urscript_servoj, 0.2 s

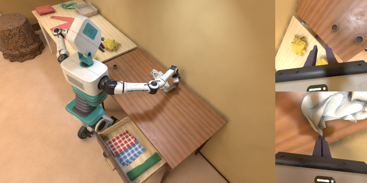R joints 78 51 -80 49 -106 67 -125, 637 -545 824, 32 -17 -93, 79 59 17, 2. L joints 110 57 -92 126 -98 85 9, 468 217 1000, 47 0 -88, -77 -49 -41, 30. Torso joints 305. Base. Camera -572 -854 2118, 54 34 -77, 56 -83 3
servoj([1.3596, 0.8917, -1.3884, 0.8618, -1.8558, 1.1645, -2.1746]) # right
rq_move(251) # right
servoj([1.9247, 0.9978, -1.6074, 2.1991, -1.7189, 1.4888, 0.1532]) # left
rq_move(195) # left
set_torso([0.305])
set_base([0.000, 0.000, 0.0000])

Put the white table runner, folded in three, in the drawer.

servoj([1.3492, 0.9732, -1.3763, 0.9706, -1.8574, 1.1545, -2.0696]) # right
rq_move(244) # right
set_base([0.000, 0.000, -0.0004])
